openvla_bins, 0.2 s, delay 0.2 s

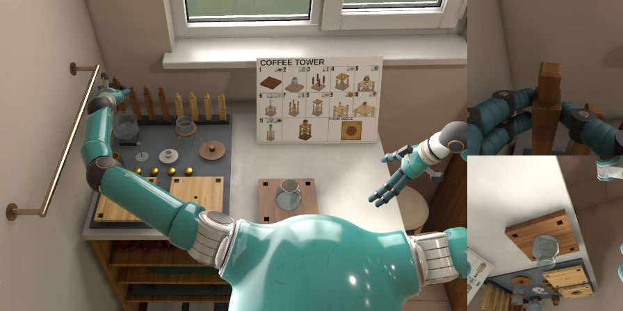R 388 61 1195, -48 43 76, -35 70 -62, 126, tips 0 -75 146, 12 74 147, -12 74 147. L -404 -233 1576, -2 -40 92, 100 -4 0, 15, tips 0 17 144, 12 -15 146, -12 -16 146. Base. Camera 1971, -4 -68 -74

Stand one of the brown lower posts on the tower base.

128 128 128 128 128 128 255 128 128 128 128 128 128 128 128 128 157 133 103 137 136 144 2 128 128 128 128 128 128 128 128 128 128 128 128
